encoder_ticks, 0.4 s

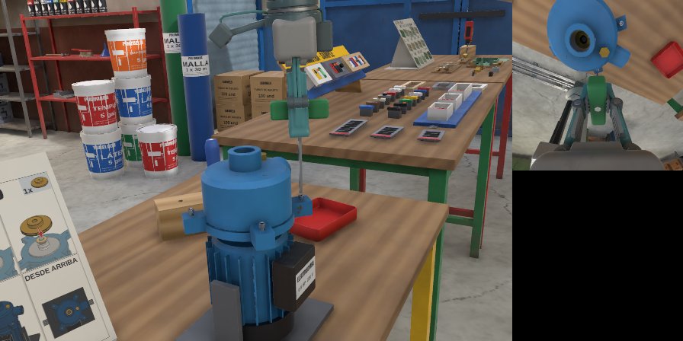R joints -9 103 146 146 -1 -105 161, 767 114 308, -2 -2 -100, 47 -88 1, 20. Torso joints 613. Base. Camera 490 680 451, 50 -81 -31, -86 -51 -5
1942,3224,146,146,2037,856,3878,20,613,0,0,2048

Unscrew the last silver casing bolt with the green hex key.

1943,3217,145,145,2039,861,3978,11,613,0,0,2048
